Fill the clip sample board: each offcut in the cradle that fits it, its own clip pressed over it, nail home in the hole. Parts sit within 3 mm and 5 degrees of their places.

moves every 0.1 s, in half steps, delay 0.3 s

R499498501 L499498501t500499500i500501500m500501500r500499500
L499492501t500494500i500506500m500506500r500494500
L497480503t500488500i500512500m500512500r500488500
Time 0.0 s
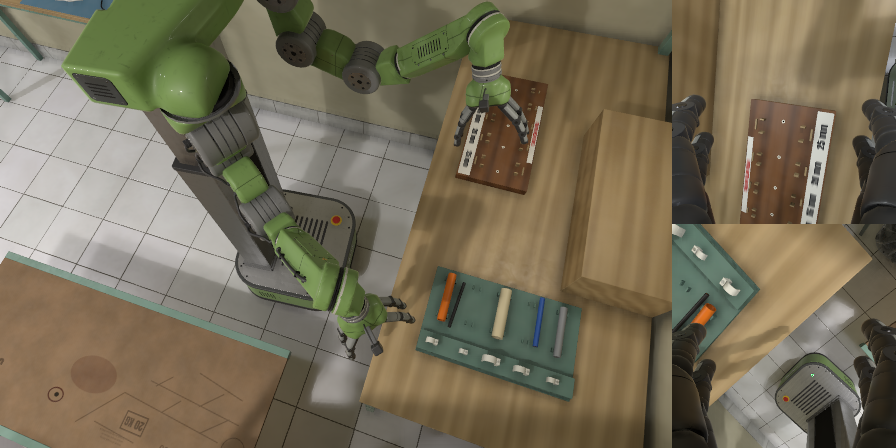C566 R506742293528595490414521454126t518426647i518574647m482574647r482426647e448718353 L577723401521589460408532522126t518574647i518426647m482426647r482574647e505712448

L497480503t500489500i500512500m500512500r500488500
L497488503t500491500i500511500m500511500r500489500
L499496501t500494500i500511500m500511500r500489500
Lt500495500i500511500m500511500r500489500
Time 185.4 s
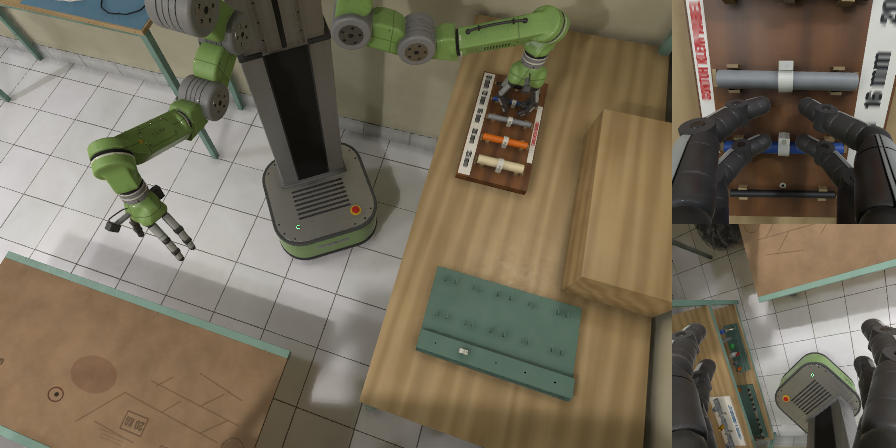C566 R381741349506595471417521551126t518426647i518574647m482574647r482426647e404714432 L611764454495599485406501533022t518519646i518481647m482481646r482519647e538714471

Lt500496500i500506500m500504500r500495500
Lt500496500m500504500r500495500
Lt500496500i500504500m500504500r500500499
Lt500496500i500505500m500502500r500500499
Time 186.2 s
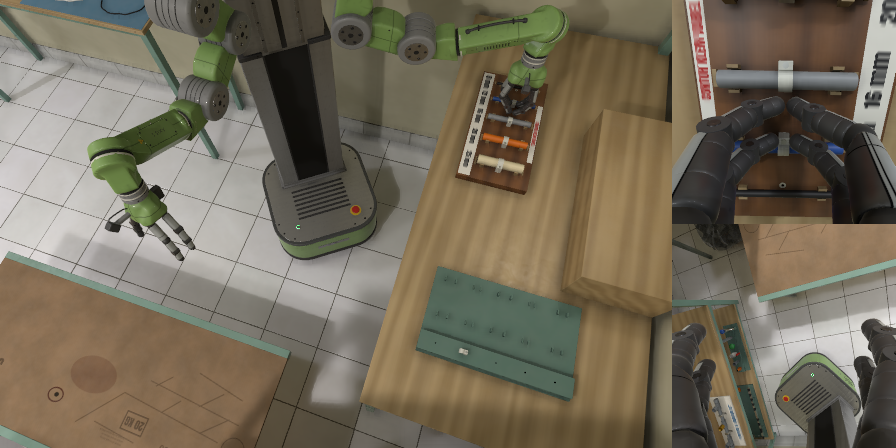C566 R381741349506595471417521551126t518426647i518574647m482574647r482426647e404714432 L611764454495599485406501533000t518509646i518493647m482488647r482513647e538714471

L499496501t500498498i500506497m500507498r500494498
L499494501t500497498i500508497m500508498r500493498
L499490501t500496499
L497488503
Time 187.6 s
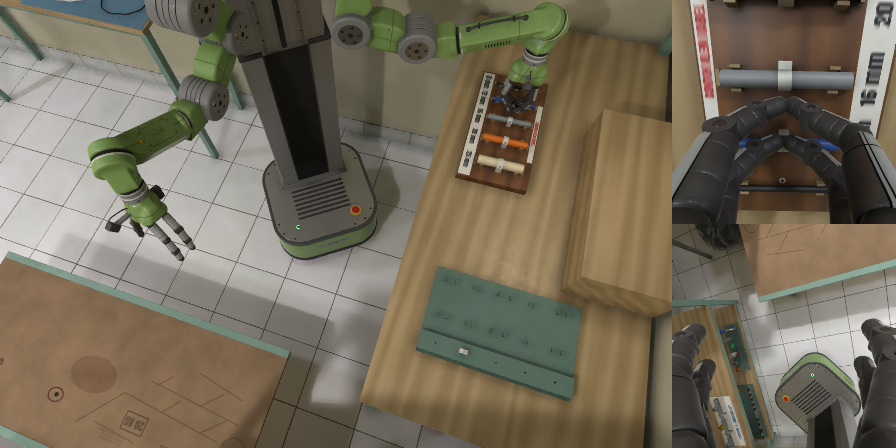C566 R381741349506595471417521551126t518426647i518574647m482574647r482426647e404714432 L611762454495599485406500533000t518508647i518495647m482493646r482507645e538712471

L505482395489470503500t500504500
L508486393487468501500i500498500r500502500
L507488394487468501500t500499500m500499500
L507488394484468501500
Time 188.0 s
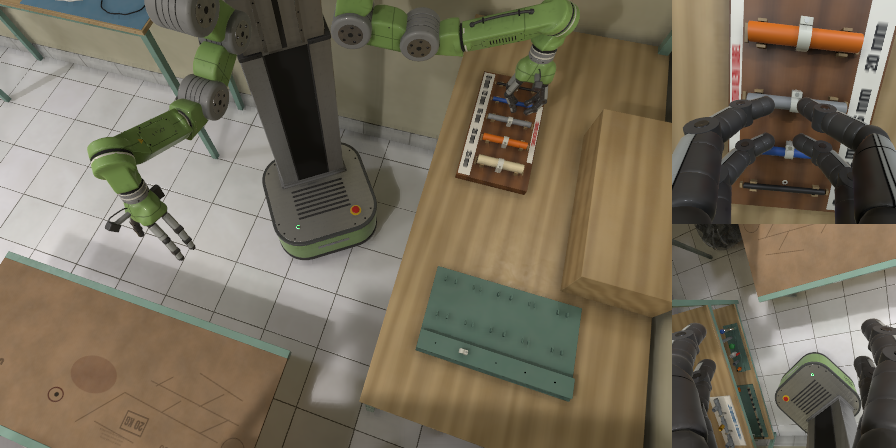C566 R381741349506595471417521551126t518426647i518574647m482574647r482426647e404714432 L612753443496598481403501523020t518519647i518482647m482483647r482517646e540708468

L505488393484466498500
L504490394484464498500
L502492395486464497500
L501492397485464495500
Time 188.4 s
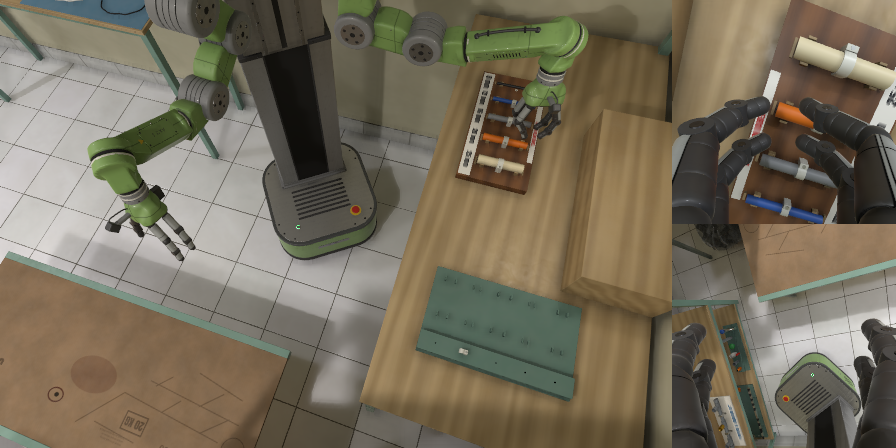C566 R381741349506595471417521551126t518426647i518574647m482574647r482426647e404714432 L614750421500596472400500500023t518520647i518480647m482481647r482519646e542706462

L498494400483464494500
L498494402485464493500
L498494408485464493500
L495496414485464493500
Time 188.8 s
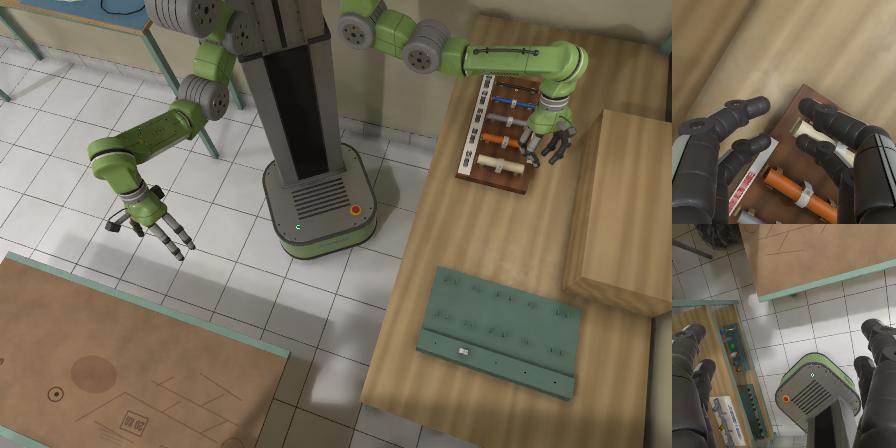C566 R381741349506595471417521551126t518426647i518574647m482574647r482426647e404714432 L615749399509593465403500475022t518519647i518480647m482481647r482519646e542706455

L492498419486464491500
L488500423487462490500
L483500430487462490500
L480502439489464488500
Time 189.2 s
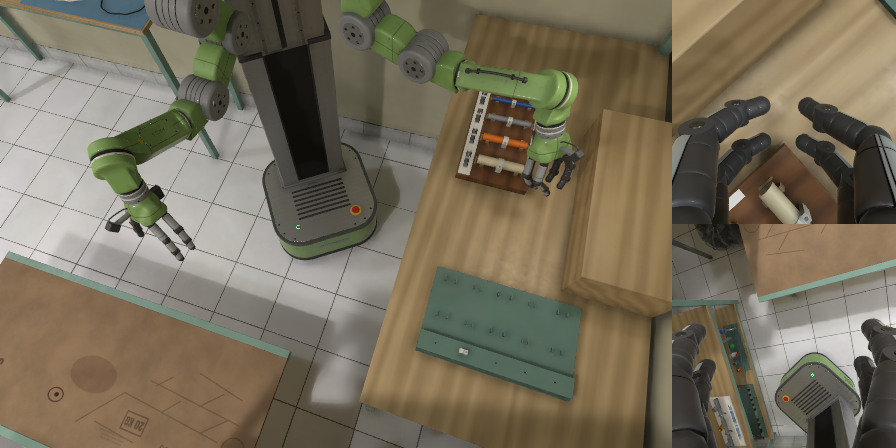C566 R381741349506595471417521551126t518426647i518574647m482574647r482426647e404714432 L615748381521589460411500454022t518519647i518480647m482481647r482519646e539707449

L476502446489464488500
L474506453490462487500
L471506458490464487500
L468506461492464486500
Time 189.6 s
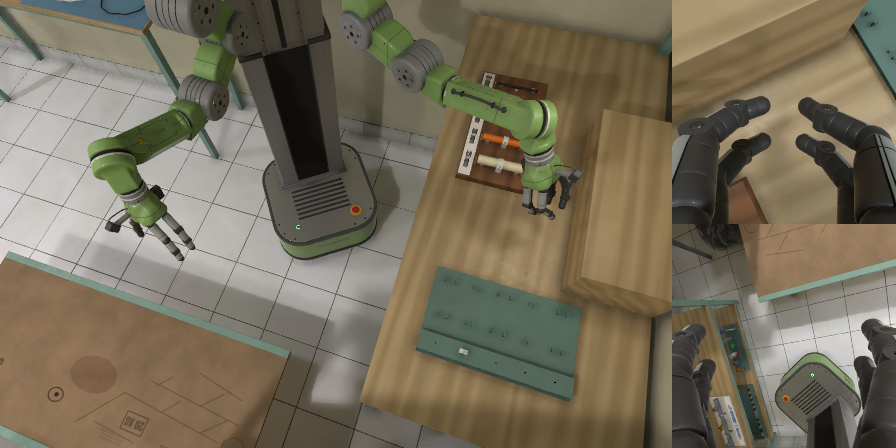C566 R381741349506595471417521551126t518426647i518574647m482574647r482426647e404714432 L612748364538584461428500430022t518519647i518480647m482481647r482519646e535709443

L467506462492464486500
L468506467493468487500
L475504474495474491500
L485502484496484493500
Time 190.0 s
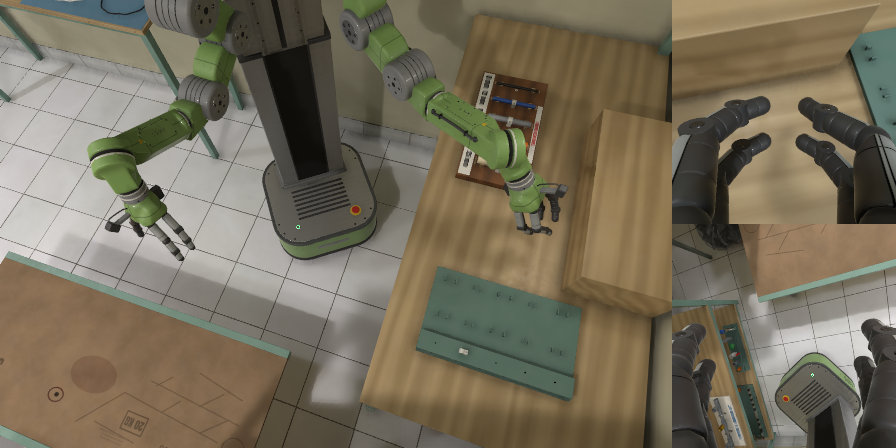C566 R381741349506595471417521551126t518426647i518574647m482574647r482426647e404714432 L607749355554577468449501414022t518519647i518480647m482481647r482519646e530711438

L493500496
hold
hold
hold
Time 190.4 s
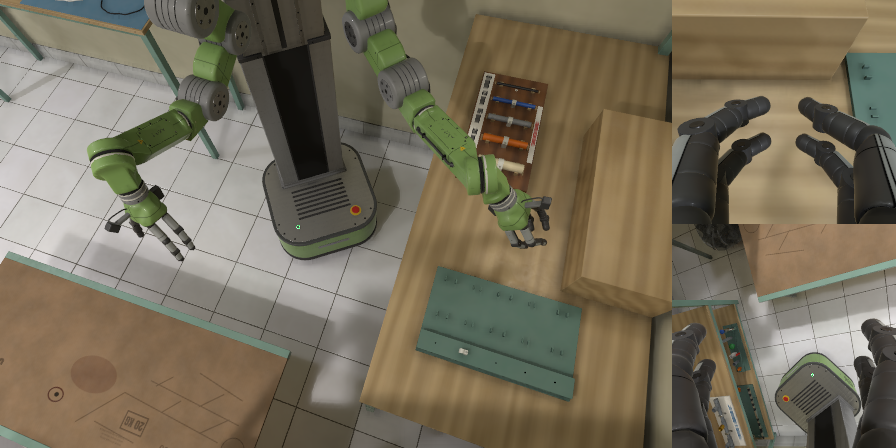C566 R381741349506595471417521551126t518426647i518574647m482574647r482426647e404714432 L602750349565572476466500406022t518519647i518480647m482481647r482519646e526711433

hold
hold
L501500501
L500500503500498500500
